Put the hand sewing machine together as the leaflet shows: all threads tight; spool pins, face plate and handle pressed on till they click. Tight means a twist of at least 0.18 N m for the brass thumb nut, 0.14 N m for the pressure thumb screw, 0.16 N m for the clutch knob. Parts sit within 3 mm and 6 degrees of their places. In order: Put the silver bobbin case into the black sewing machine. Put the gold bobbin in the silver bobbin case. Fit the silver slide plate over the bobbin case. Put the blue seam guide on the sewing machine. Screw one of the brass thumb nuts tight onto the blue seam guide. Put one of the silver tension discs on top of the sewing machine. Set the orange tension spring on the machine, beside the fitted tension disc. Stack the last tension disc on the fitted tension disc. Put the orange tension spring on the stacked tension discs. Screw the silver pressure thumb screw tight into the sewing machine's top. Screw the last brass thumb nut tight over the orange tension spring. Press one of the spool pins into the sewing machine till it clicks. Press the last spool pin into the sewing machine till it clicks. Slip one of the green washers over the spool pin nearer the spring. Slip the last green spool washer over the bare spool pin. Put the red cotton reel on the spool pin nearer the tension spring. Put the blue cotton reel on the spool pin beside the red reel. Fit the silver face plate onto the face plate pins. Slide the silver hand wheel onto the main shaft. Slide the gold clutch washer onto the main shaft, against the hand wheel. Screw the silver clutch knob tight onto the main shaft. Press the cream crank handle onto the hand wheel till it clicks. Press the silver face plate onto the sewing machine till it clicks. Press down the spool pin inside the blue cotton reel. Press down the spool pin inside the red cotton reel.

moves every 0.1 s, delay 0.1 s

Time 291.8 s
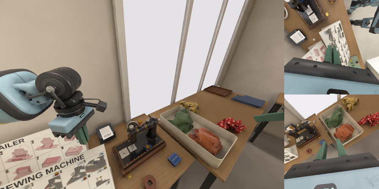C526 R605555314485573566598500522030e648553220 L457576310499600500480499402003e385541289

L546514542501515499500e544494529
L543518542501515499500e543503527
L540522542501515499500
L533523537501513499500
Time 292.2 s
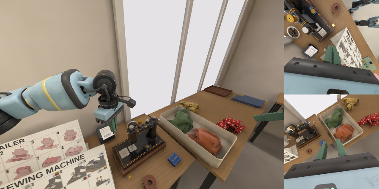C526 R605555314485573566598500522030e647553220 L474582326499600500461499408003e400539299

L522519527501510499500
L511515517501507499500
L503508507
hold
